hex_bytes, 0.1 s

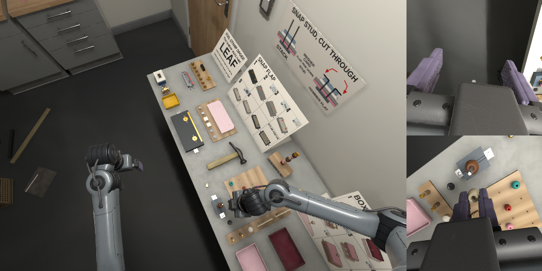R 122 883 29, -24 97 -1, -6 0 100, 17. L -300 779 157, 0 100 0, 99 0 17, 94. Base. Camera 1043, 0 93 36, 100 0 0

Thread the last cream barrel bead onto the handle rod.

8B67ED7377CC8008C0FFF800800800800800800000800800800
